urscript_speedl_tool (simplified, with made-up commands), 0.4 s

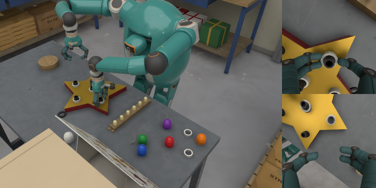R -348 804 1203, 0 100 -1, -99 0 -11, 48, tips 0 -33 129, 12 32 131, -12 32 131. L -195 911 979, 1 100 0, -27 1 -96, 34, tips 0 28 129, 12 -23 131, -12 -24 131. Base. Camera 948, 1 66 75, 100 -1 0

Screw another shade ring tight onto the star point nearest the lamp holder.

right: speedl(in_tool([0.000, 0.000, 0.000, 0.00, 0.00, 0.00]), a=5)
right: rq_move(157)
right: set_thumb([0.000, 0.000, 0.000])
right: set_index([0.000, 0.000, 0.000])
right: set_middle([0.000, 0.000, 0.000])
left: speedl(in_tool([0.000, 0.000, 0.001, -0.01, 0.01, 2.09]), a=5)
left: rq_move(220)
left: set_thumb([0.000, -0.017, -0.007])
left: set_index([0.000, 0.015, -0.007])
left: set_middle([0.000, 0.014, -0.007])
set_base([0.000, 0.000, 0.000])
